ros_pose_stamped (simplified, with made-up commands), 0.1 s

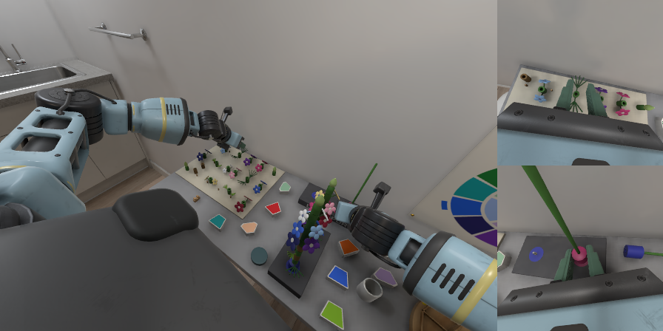R 639 75 38, 70 32 -64, 41 -91 0, 24. L 601 525 69, 68 8 -73, 12 -99 0, 25. Base. Head 44 42. Camera 178 58 520, 53 52 -67, 70 -71 0
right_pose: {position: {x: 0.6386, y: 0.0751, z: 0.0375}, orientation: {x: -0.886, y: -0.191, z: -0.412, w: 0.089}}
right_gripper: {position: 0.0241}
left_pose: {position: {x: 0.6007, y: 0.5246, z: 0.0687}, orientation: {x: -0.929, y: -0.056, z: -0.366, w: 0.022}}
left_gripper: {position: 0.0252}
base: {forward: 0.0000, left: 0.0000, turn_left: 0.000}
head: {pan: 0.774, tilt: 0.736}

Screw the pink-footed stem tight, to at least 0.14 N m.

right_pose: {position: {x: 0.6371, y: 0.0751, z: 0.0365}, orientation: {x: -0.888, y: -0.186, z: -0.411, w: 0.091}}
right_gripper: {position: 0.0341}
left_pose: {position: {x: 0.6008, y: 0.5247, z: 0.0686}, orientation: {x: -0.929, y: -0.056, z: -0.366, w: 0.022}}
base: {forward: 0.0000, left: 0.0002, turn_left: 0.000}
